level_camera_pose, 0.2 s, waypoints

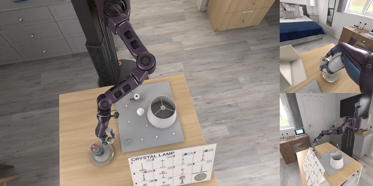R -174 1002 216, 41 84 -37, -68 1 -73, 16, tips 13 19 104, 12 59 106, 6 37 55, -8 35 49, -18 34 45. Base. Camera 1248, -3 91 42, 100 3 0
R456750304541584463432501427016t500500500i500500500m500500500r500500500l500500500 B500500500

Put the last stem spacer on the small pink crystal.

R446746301537584460426500432001t500507499i501493499
